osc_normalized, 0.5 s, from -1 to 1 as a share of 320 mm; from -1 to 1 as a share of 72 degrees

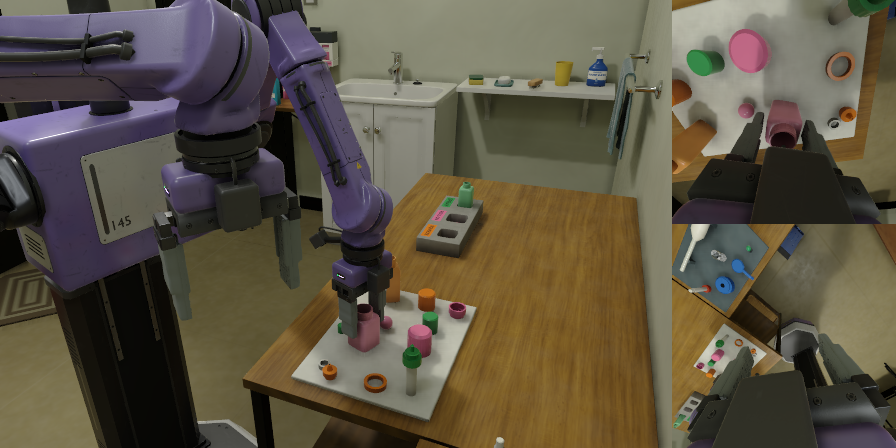R 556 -150 329, 0 0 -100, -36 -93 0, 94. L 436 177 56, 0 0 -100, -8 -100 0, 56. Base. Camera 921 -404 595, -62 66 -43, 74 67 -3

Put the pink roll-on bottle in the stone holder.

[0.000, 0.000, 0.000, 0.000, 0.000, 0.000, -1.00, 0.001, -0.001, -0.001, 0.000, 0.000, 0.000, 0.16, 0.000, 0.000, 0.000]
